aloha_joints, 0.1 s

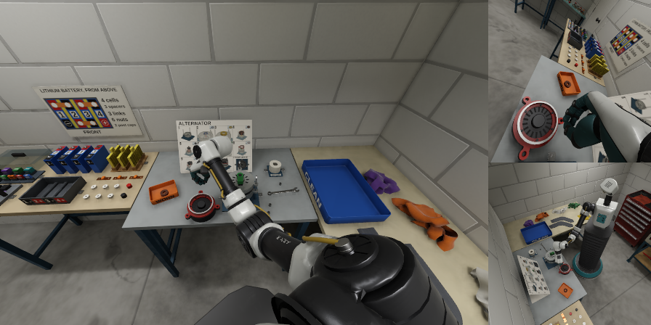R joints 35 7 83 26 -90 -32, 581 -222 159, -5 -3 -100, 80 59 -6, 0, tips 16 45 119, 23 55 123, 6 55 122, -10 40 63, -21 40 57. Torso joints 443. Base. Head -37 41. Camera 60 -54 733, 60 -45 -66, -60 -80 0
[0.613, 0.120, 1.450, 0.457, -1.575, -0.564, 0.00, 0.016, 0.045, 0.119, 0.023, 0.055, 0.123, 0.006, 0.055, 0.122, -0.010, 0.040, 0.063, -0.021, 0.040, 0.057, 0.443, 0.000, 0.000, 0.000, -0.647, 0.722]

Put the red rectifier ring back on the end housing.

[0.628, 0.020, 1.321, 0.355, -1.470, -0.593, 0.21, 0.015, 0.029, 0.124, 0.024, 0.065, 0.126, 0.006, 0.064, 0.126, -0.010, 0.040, 0.066, -0.021, 0.040, 0.059, 0.443, 0.000, 0.000, 0.000, -0.647, 0.721]
